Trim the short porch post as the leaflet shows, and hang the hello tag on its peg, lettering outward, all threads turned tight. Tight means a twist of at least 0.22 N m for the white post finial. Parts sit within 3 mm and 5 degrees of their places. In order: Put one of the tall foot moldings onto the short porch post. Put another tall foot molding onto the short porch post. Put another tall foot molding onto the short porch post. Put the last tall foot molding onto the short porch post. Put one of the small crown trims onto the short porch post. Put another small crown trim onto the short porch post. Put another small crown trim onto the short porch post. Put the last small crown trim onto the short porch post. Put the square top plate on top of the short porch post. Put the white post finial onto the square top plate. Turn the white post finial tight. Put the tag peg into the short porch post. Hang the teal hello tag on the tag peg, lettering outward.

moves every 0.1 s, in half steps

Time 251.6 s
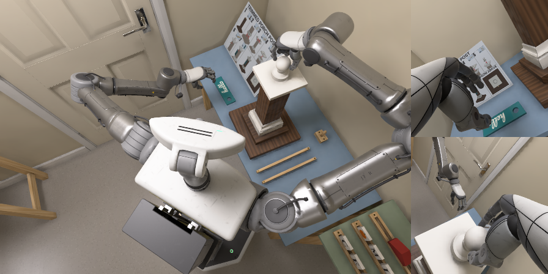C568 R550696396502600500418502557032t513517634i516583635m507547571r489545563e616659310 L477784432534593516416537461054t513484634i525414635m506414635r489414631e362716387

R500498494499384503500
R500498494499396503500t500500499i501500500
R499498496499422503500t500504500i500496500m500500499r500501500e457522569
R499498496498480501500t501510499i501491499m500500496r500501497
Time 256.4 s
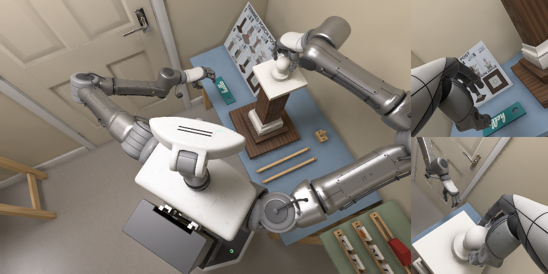C568 R550696396503600500427502568033t513516634i516584635m507547572r489545564e617658308 L477784432534593516416537461054t513484634i525414635m506414635r489414631e362716387

R500498496499384503500t501505500i500495500
R500498496499386503500t500501500r500500505
R499498496499400503500t500502500i500498500m500500501e454534583
R498498494498428501500t500507499i501494499m500500498r500501498
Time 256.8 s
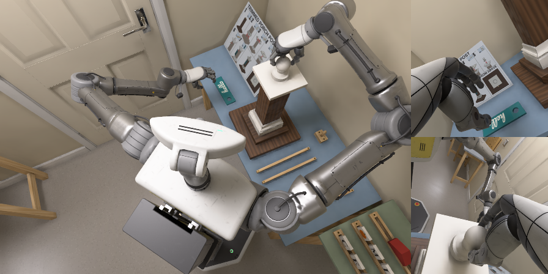C568 R550697396500600502400500496030t513518634i516581635m507547580r489543571e611667323 L477784433534593516416537461054t513484634i525414635m506414635r489414631e362716387

R498496494498462501500t501513498i501490498m500500496r500500497
R500498494t501514498r500500497
Rt501516497i501489498m500500497r500500497
Rt501515498m500500497r500500497
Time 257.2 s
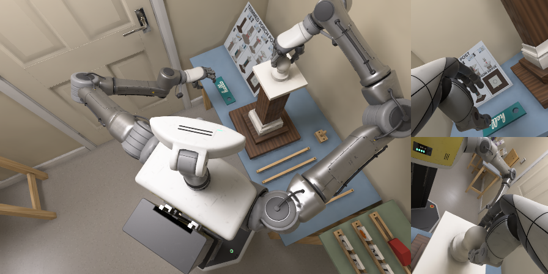C568 R550697395499600502402500480028t513519634i516579635m507547576r489544568e608668327 L477784432534593516416537461054t513484634i525414635m506414635r489414631e362716387

R498498494499510498500t501515498m500500497r500500497
R499498496499536498500t501514498m500500497r500500497
R499498496500566500500t501514498m500500497r500501497e531482450
R499498496500596500500t501515498m500500497r500501497
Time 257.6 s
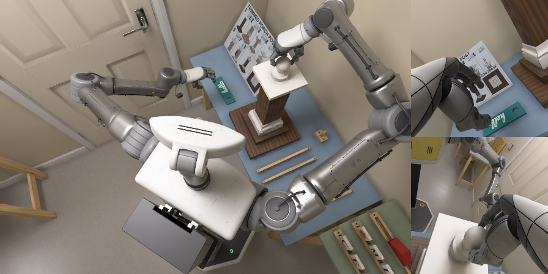C568 R550697396501600501400501505028t513519634i516579635m507548572r489544564e612666321 L477784432534593516416537461054t513484634i525414635m506414635r489414631e362716387

R499498496500612500500t501515498m500500497
R499498498503614501500t501515498m500500497r500501498
R499498498503614501500t501514497m500501498e507436438
R499498498503614501500t501514497m500501498r500501499
